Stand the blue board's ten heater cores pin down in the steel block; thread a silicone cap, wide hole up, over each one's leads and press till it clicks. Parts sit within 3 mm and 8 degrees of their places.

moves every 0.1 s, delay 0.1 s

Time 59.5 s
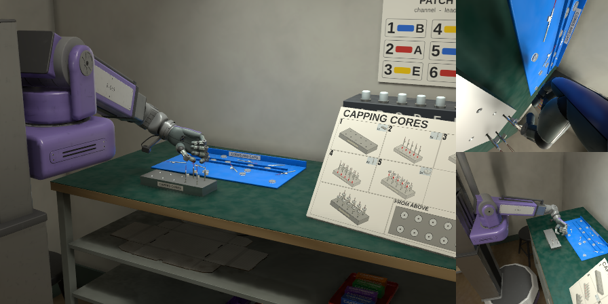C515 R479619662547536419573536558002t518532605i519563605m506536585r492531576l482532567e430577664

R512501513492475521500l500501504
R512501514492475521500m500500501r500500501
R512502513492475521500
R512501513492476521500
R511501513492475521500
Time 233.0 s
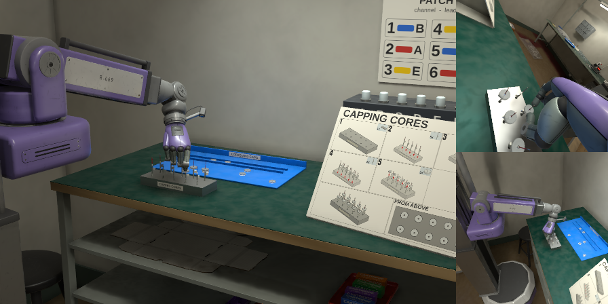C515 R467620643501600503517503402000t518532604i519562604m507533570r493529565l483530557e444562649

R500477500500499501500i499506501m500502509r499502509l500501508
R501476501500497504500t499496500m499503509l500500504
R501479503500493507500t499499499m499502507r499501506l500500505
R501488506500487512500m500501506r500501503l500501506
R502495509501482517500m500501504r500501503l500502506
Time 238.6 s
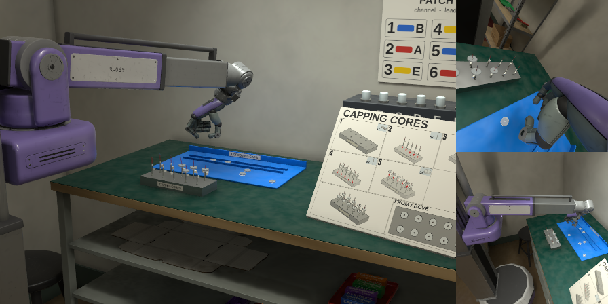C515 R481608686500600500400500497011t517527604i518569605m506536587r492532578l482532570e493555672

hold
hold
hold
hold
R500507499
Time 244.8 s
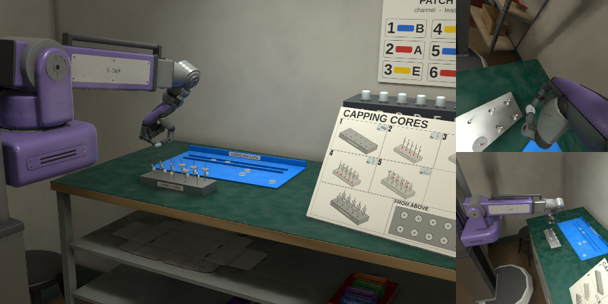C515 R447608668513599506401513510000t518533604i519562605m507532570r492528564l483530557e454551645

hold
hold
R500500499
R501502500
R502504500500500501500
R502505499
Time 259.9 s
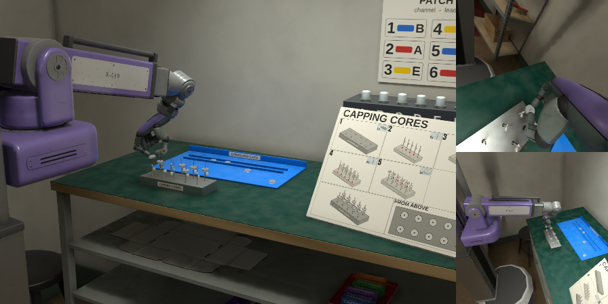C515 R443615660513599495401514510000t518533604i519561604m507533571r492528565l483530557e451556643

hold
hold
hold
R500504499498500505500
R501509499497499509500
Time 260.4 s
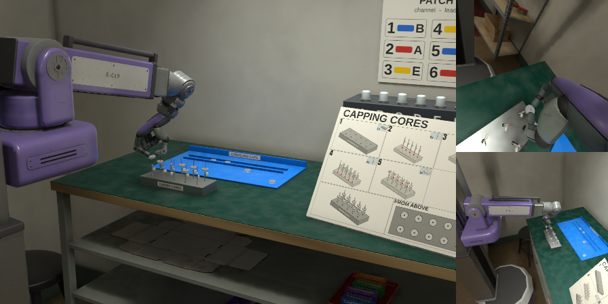C515 R443616660511599494401511510000t518533604i519561604m507533571r492528565l483530557e452557643

R501511499496499511500
R501510499496500510500
R501508499497500507500
R500506498
R499505498
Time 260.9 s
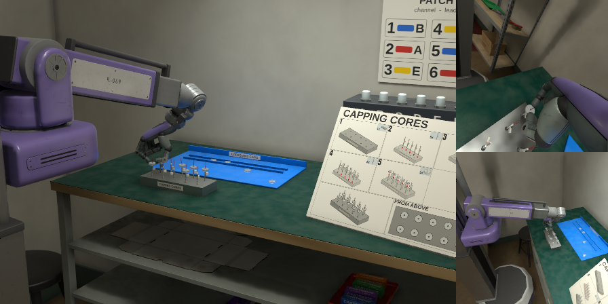C515 R443621660496599489400497509000t518533604i519561604m507533571r492528565l483530557e458565647

R499504499
Rt500504498i501494496m500500499r499501498
hold
R501500499
R501499499
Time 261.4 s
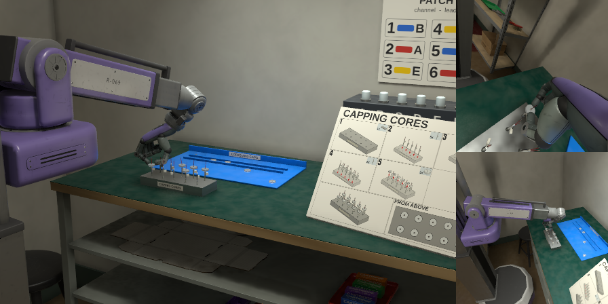C515 R442621659497599489400498509000t518533604i519561604m507533570r492529564l483530557e458566646

hold
R500499500
hold
hold
R500499499t500503498i501495498r500500499
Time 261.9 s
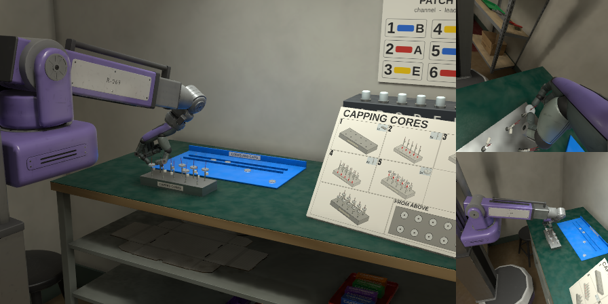C515 R443621660497599489400498509000t518533604i519561604m507533570r492529564l483530557e458566647

R500498499t500501499i500498499
Rt500499500i500501500r499500500l499500500
R501497499r499500500l499500500
R501495499t500498500i500501500r500500499l501500500
R500491499t500496500i499504501m500500503r500500503l501500504
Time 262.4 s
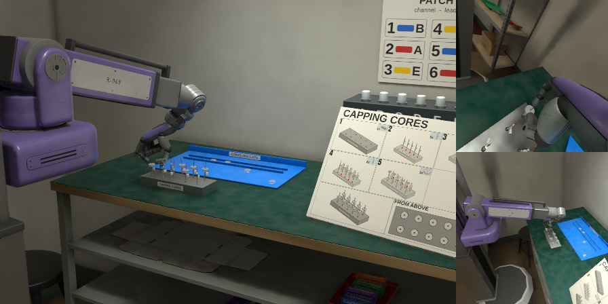C515 R443620660497599489400498509000t518532604i519562604m507533570r492529564l482530557e458565646

R500484499t500494501i499506501m500501510r500501507
R501478500500501500500m500501507r500501506l500501509
R508478502501505499500t499497500m500503511l500501506
R516483506501511499500r500502507l500500506
R529494511501519499500m499502507r499502507l501500505
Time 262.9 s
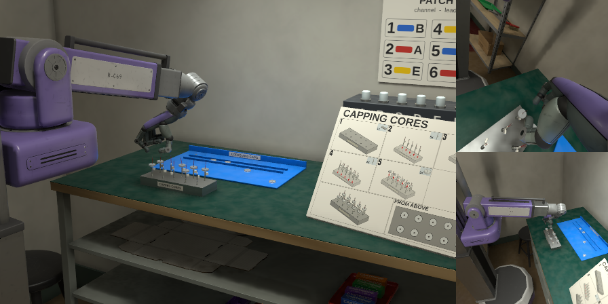C515 R446611661497599490401499517010t517526605i518568605m507535582r492530572l482531565e461557645

R540505516501527498500t500500499r499500504
R547510518502532498500m500501503r500501502
R551512520503534497500m500501502r500500501l500501502
R552512520503536497500
R552512520503536497500
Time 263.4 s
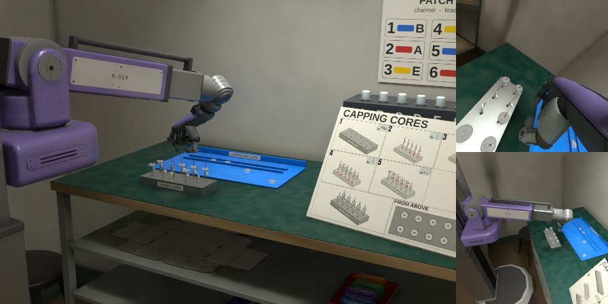C515 R471615671496600495427500568011t517526604i518568605m506536586r491531578l482531569e478560640

R551511520503535496500l500501501
R552512521502534496500l500501501
R551512520502529497500
R551512520502523497500l500501501
R548511520502514497500
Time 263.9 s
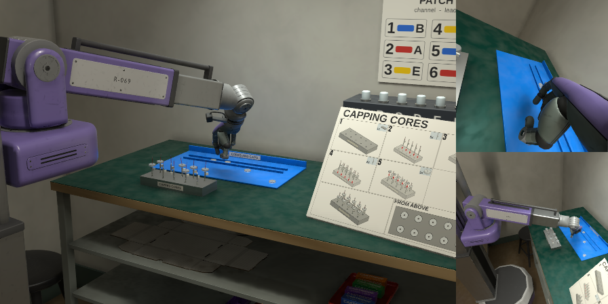C515 R498622682498600499474500596011t517526604i518568605m506536586r491531578l482532570e492566641

R545511518501507498500
R536514514
R525516510
R512517505
R504516501
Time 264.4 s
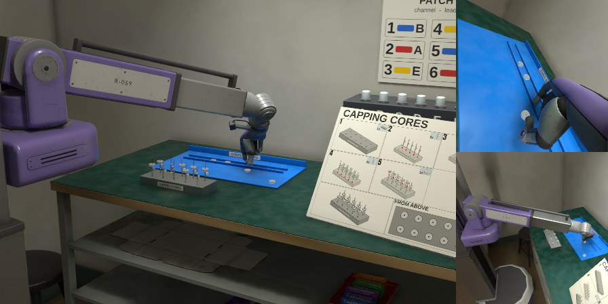C515 R515630689499600500480500598011t517526604i518568605m506536586r491531579l482532570e506573647

R500510499
hold
hold
hold
R499502499
R499506499
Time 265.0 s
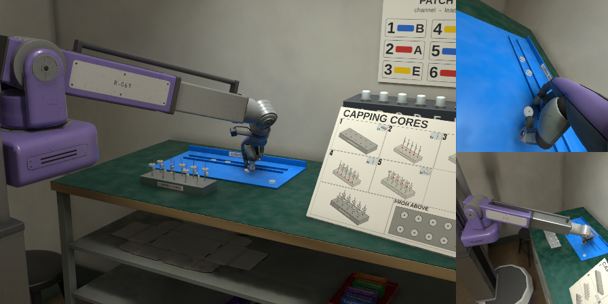C515 R515633689500600500480500598011t517526604i518568605m506536586r491531579l482532570e505576647

R499506499
R500504499
R500502499
Ri500501501
hold
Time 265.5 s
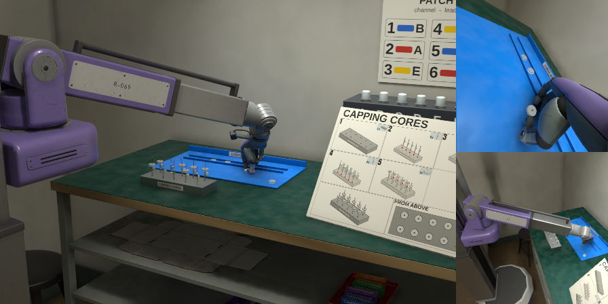C515 R515635689500600500480500598011t517526604i518568604m506536586r491531579l482532570e505578647

hold
Rt500503500i500498501
Rt500505500i500496500
hold
Ri500496500
Rt500502500i500496500
Ri500496500
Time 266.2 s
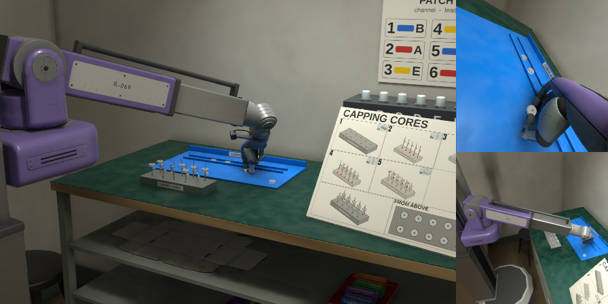C515 R515635689500600500480500598004t517531604i518564604m506536586r491531579l482532570e505578647

Rt500499500i500499500
Rt501501499i501498499m500499498r500499497l501499498
R500500499m500498496r500499496l501499496
R500499499t501504499i501496499m500498496r500499496
R499498499t500504499i500496499m500498496r500499496l501499496
R499497499m500498496r500499496l501500496
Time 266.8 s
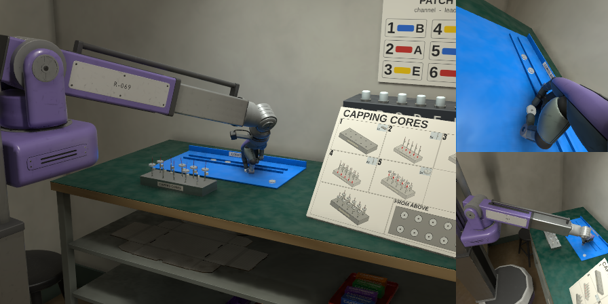C515 R515635689500600500480500598002t518531604i519563604m506534583r491530575l482531566e505577647

Rt500504498i500496499m500499496r500499496
Rt500504498i500496499m500499496r500499496l501500497
Rt500505498i501495498m500499496r500499496l501500497
Rm501499496r500499496l501500496
Rm501499496r500499496
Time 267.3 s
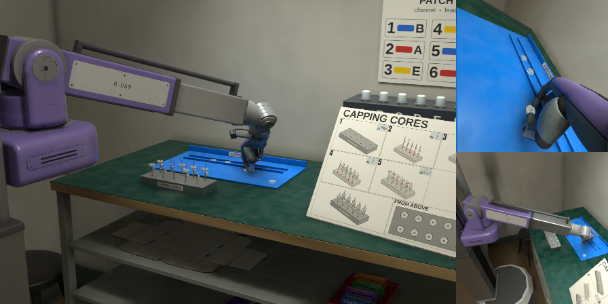C515 R515634689500600500480500598000t518533604i519561604m506532577r492529570l483531561e505577647

R500498500m500499496r500500496l500500497
R500494500
R497490498500499500500m500500497r500500497
R493488495500496500500
R483487490500491499500m500501498r500500497
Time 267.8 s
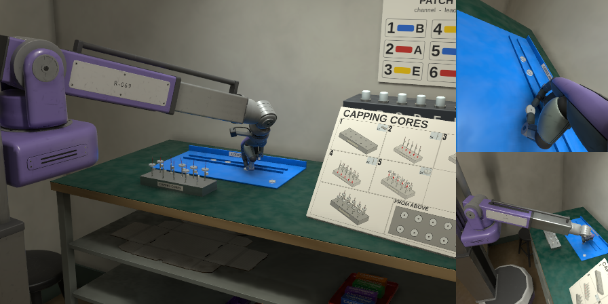C515 R514632688500600500478500598000t518533604i519561604m507532572r492528566l483531557e505574646

R470485483500484499500
R458483477499478498500
R450481472499474498500
R445479470499471498500
R444479469499470499500
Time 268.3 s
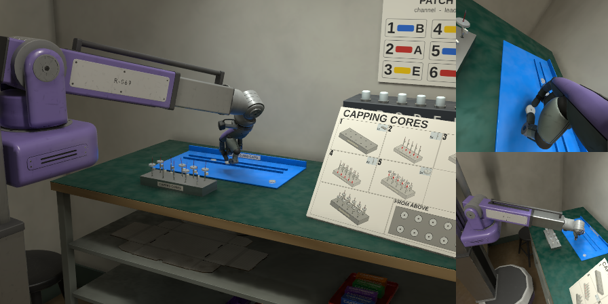C515 R494623678504600500445502584000t518533604i519561604m507532570r492528564l483531557e490565640

R444479469498470499500
R443479468498469499500
R444479468498470498500
R446479470498471498500
R453482474498474499500
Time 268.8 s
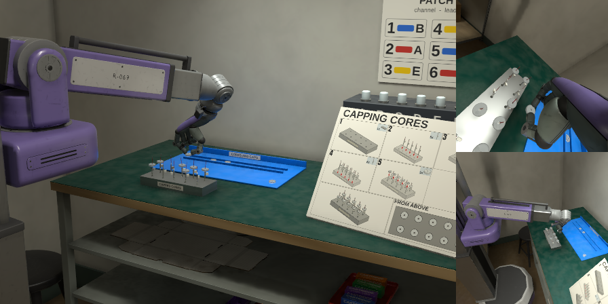C515 R464612662509600501410507543000t518533604i519561604m507532570r492528564l483531557e467554635

R464487479498480500500
R478494487499488500500
R490502494
R498505498499498501500
hold
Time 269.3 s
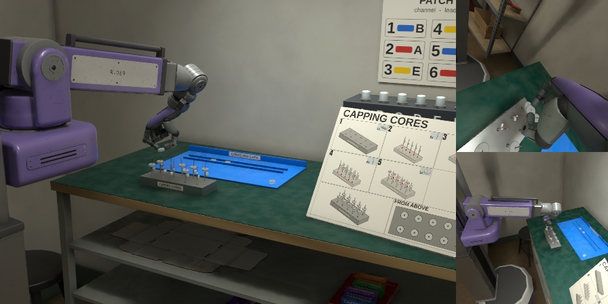C515 R451609655510600502402509518000t518533604i519561604m507532570r492528564l483531557e458552633

hold
hold
R500500499
R501502499
R502504499
R502505499
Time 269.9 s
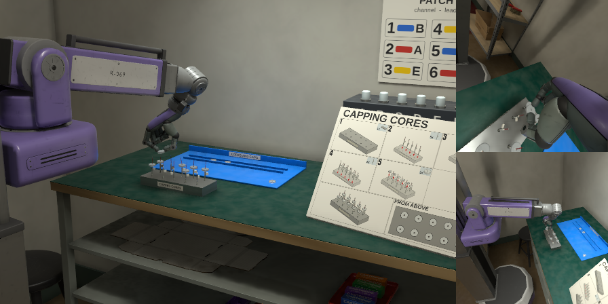C515 R451610655509600501402509518000t518533604i519561604m507532570r492528564l483531557e459553634

R501505499
R501505499
R502504499
R501503499501500499500
R501502499
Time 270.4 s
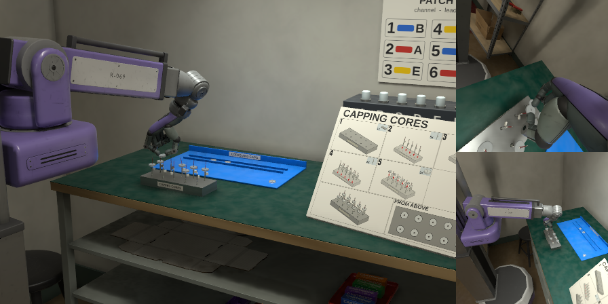C515 R452613654509600501402509518000t518533604i519561604m507532570r492528564l483531557e459555634

R500502499
R501501500
R502500500
hold
hold
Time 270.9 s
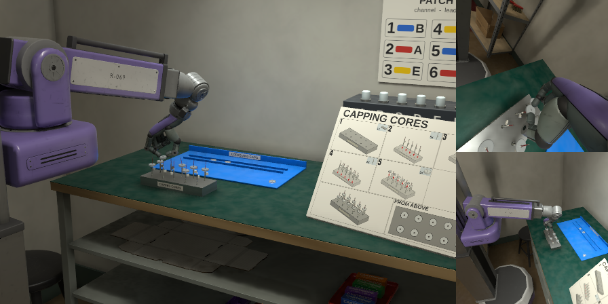C515 R452614655510600502402509518000t518533604i519561604m507532570r492528564l483531557e459556634

hold
R501500500
hold
hold
R500500499
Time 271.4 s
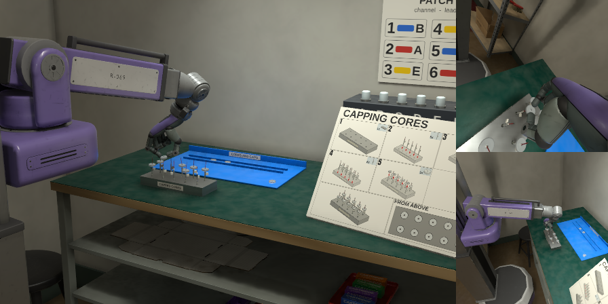C515 R452614655510600502402509518000t518533604i519561604m507532570r492528564l483531557e460556634

R500501499
R500502499
hold
hold
R501500499
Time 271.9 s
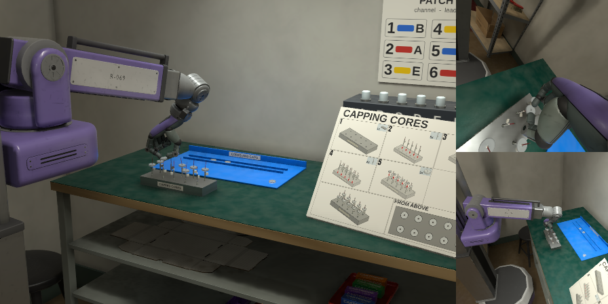C515 R452615655510600502402509518000t518533604i519561604m507532570r492528564l483531557e459557634

hold
hold
hold
R499504499499500504500
R499508499497500507500
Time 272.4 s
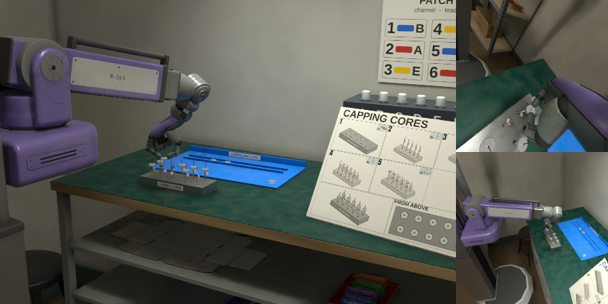C515 R452615654508600501402507518000t518533604i519561604m507532570r492528564l483531557e460558634

R500510499497500508500
R500510499498500507500
R499508499499500505500
R499506499
R500505499
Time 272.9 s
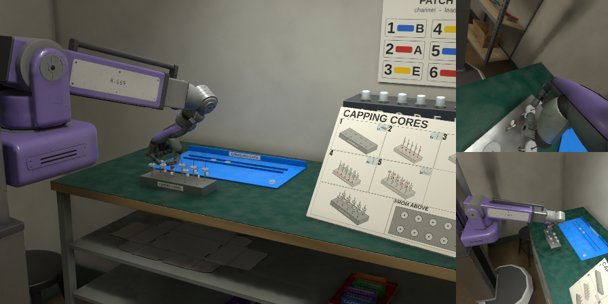C515 R451620654497600498402498518000t518533604i519561604m507532570r492528564l483531557e465564636

R500504499
R500503499
hold
R501500500
R501499500
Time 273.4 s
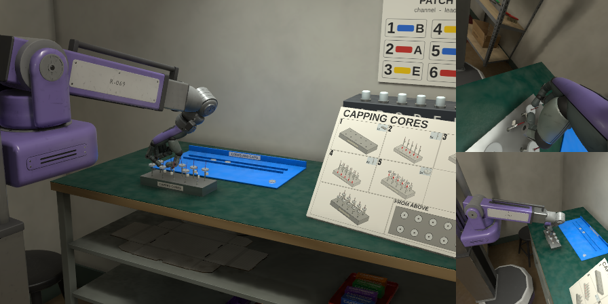C515 R451621654497600498402498518000t518533604i519562604m507532570r492528564l483531557e465565636

R500499499
hold
hold
hold
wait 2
R501500499
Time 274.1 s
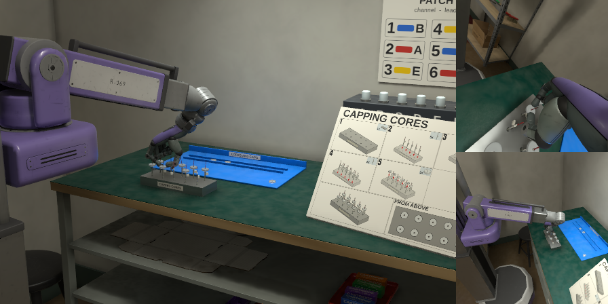C515 R451621654497600498402498518000t518533604i519562604m507532570r492528564l483531557e465565636

hold
hold
hold
Rt500502499i500497499r500500499
R500499500t500500499i500500501r500500501
R500498500t500499500i500501500r499500500
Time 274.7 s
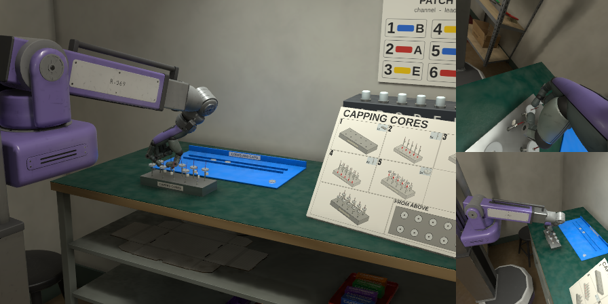C515 R452621654497600498402498518000t518533604i518562604m507532570r492528565l483531557e465565636

R500497499r500500499
R500495499t500498501i500502500r500500499
R501491499t500496501i499504501m500501507r500501504l500500502
R501482499t500494500i499506501m500502509r500501506l500500509
R503474500500501500500m500502509l500500506
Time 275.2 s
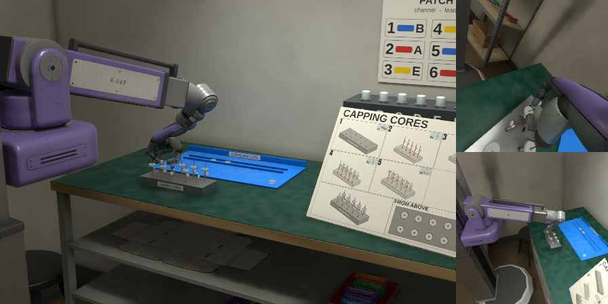C515 R452617654497600498402498518005t518529605i518566605m507533576r492529568l483531559e465561636

R511472500500502500500m500501504r499503506l500501509
R523476501500504500500m500501503r499502505
R540489503500507500500m500501503r499502506l500501506
R554503505500510499500r500501503
R563511505500511499500m499501503r500500502
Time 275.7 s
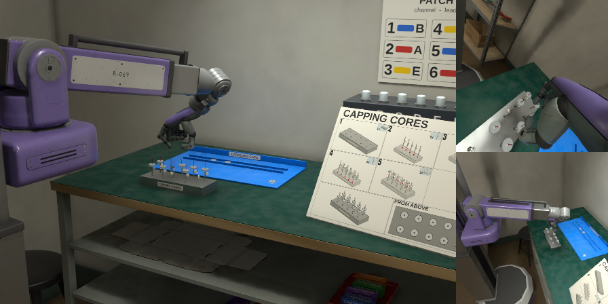C515 R468608655498600498404498528011t518526604i518569605m507535582r491532577l482532569e479555635

R565513505500511499500m499501503l500501502
R566514506501511499500m500501503
R566514506501512498500m500501503
R566514505500512498500
R566514505500511498500
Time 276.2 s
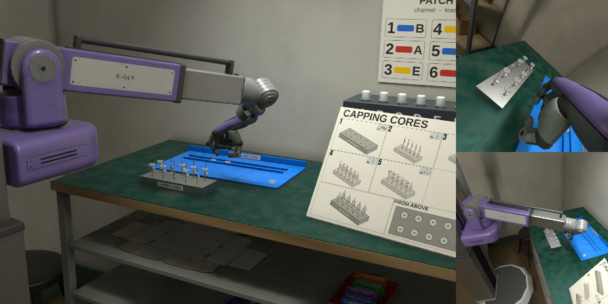C515 R503616658498600499412499547011t518526604i518569605m506536586r491531579l482532570e510561635

R564515505501511499500
R560516505501511499500
R547521504501508498500
R532526503500506498500
R517526501
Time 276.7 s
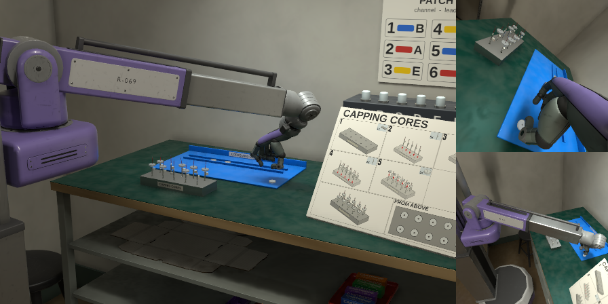C515 R531626660499600500421499561011t518526604i518569605m506536586r491531579l482532570e534571634

R506523500
R500513499
hold
hold
hold
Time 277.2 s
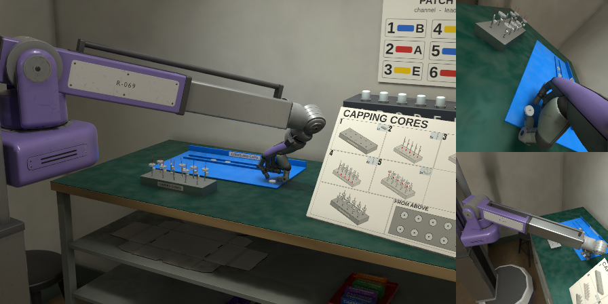C515 R533633660500600500421500562011t518526604i518569605m506536586r491531579l482532570e536576634

R499499500
hold
R498499500
R498498500
hold
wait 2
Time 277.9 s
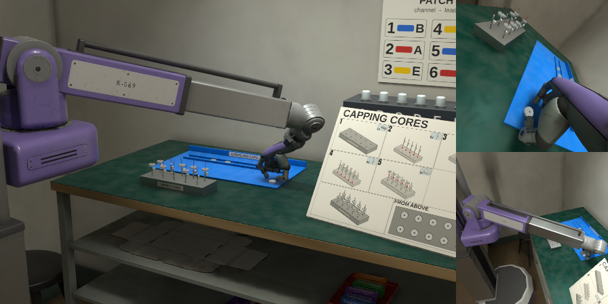C515 R532633661500600500421500562011t518526604i518569605m506536586r491531579l482532570e535576635

R500503499
R500506499
R500506499
R499504499501500500500
hold
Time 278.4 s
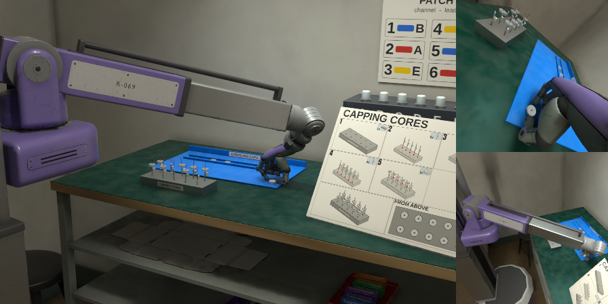C515 R532635661500600500421500562011t518526604i518568605m506536586r491531579l482532570e535578634

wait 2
Rt500504500i500498501
Rt500505499i500496500
hold
Rt500503500i501496500
Rt500502500i501496500
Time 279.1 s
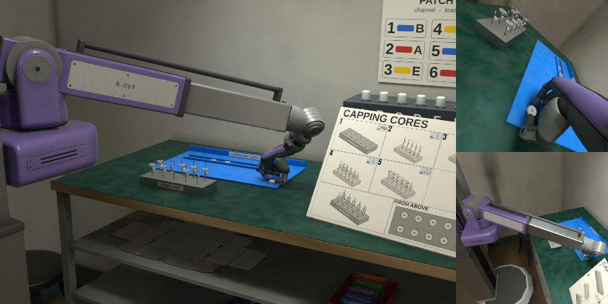C515 R532635661500600501421499562005t518531604i518565604m506536586r491531579l482532570e535578634

hold
Rt500498499i499500500r500500499
Rt500501498i500498499m500499498r500499497l501499498
Rm500498496r500499496l501499496
R500499500t500504499i500497499m500498496r500499496
